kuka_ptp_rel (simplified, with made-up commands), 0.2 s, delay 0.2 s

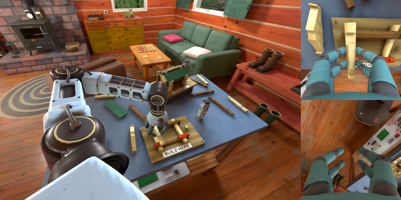R joints 93 54 -82 121 -84 98 138, 396 -174 190, 1 -1 -100, -34 94 -1, 32, tips 19 -24 131, 19 24 131, -19 24 131, -19 -24 131. L joints 74 86 -83 135 -98 84 30, 335 295 87, 0 0 -100, 94 -34 0, 17, tips 19 16 131, 19 -17 131, -19 -16 131, -19 17 131. Torso joints 665. Base. Head 50 42. Camera 106 65 572, 48 57 -67, 77 -64 0

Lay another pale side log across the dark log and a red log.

R: GRIP(31.5)
L: GRIP(1.6)
